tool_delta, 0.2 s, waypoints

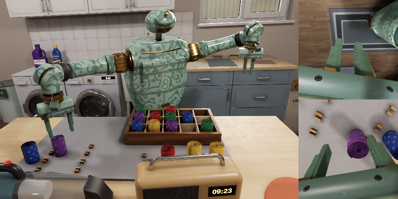R -345 380 672, 1 100 0, -79 1 -61, 64. L 511 291 1073, 0 100 0, -95 0 32, 20. Base. Camera 504, -2 37 93, 100 4 0

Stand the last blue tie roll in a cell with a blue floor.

R475548503499500500500 L500500500500500500500 B500500500
